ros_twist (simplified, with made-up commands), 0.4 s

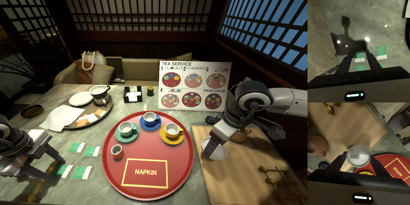R 366 -247 89, 0 0 -100, -53 85 0, 91. L 324 392 33, 1 0 -100, 100 -7 1, 55. Base. Camera 154 -2 515, 75 -1 -66, -2 -100 0

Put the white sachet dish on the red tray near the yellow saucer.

right_twist: {linear: {x: -0.002, y: 0.246, z: -0.031}, angular: {x: 0.00, y: 0.00, z: 0.00}}
right_gripper: {position: 0.085}
left_twist: {linear: {x: 0.000, y: 0.000, z: 0.000}, angular: {x: 0.00, y: 0.00, z: 0.00}}
left_gripper: {position: 0.055}
cmd_vel: {linear: {x: 0.000, y: 0.000}, angular: {z: 0.000}}
